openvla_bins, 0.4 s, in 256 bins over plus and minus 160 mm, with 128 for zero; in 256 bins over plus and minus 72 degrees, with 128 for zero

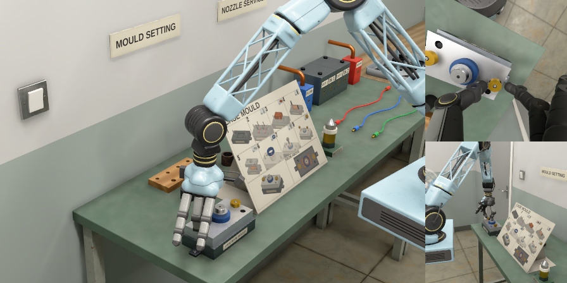R -25 207 1654, -3 89 46, -28 43 -86, 35, tips 0 -30 176, 30 123 158, 0 28 178, -30 125 157. Base. Camera 1023, 2 -89 -45

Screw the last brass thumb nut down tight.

129 129 129 130 61 94 59 128 128 128 128 128 128 128 128 128 128 128 128 128 128 128
